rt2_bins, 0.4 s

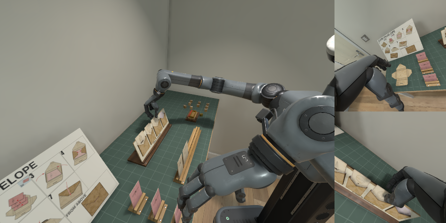R 665 -360 150, -23 13 -96, 87 -41 -27, 15, tips 17 31 124, 25 63 125, 6 63 125, -13 40 64. L 544 269 336, 0 0 -100, -100 0 0, 96, tips 17 13 122, 29 -106 123, 6 -107 125, -18 -107 121. Base. Camera 661 456 644, -8 -87 -49, -100 7 4

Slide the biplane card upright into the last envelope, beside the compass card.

0 119 161 144 125 124 128 215 128 128 128 128 128 128 128 128 128 128 128 129 128 128 128 128 128 128 0 128 128 128 128 128 128 128 128 128 128 128 128 128 128 128
